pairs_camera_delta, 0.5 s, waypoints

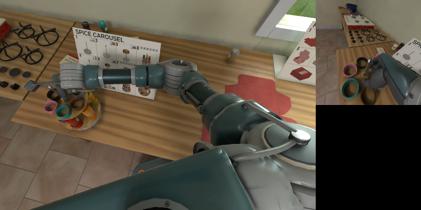R -391 -41 600, -36 60 72, -58 -74 33, 20, tips 15 23 124, 15 71 126, 6 44 74, -10 40 66, -22 40 60. Base. Head -17 66. Camera 732, 0 -41 -91

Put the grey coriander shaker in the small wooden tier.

position x=+80 y=-31 z=+3 rotation rx=+0.5 ry=+3.0 rz=+4.9 grip=+17 thumb thumb_x=+0 thumb_y=-11 thumb_z=+0 index index_x=+0 index_y=+11 index_z=+0 middle middle_x=+0 middle_y=+0 middle_z=+0 ring ring_x=+0 ring_y=+0 ring_z=+0 little little_x=+0 little_y=+0 little_z=+0 | base forward=+1 left=+0 turn_left=+0.0 | head pan=+0.2 tilt=+0.0
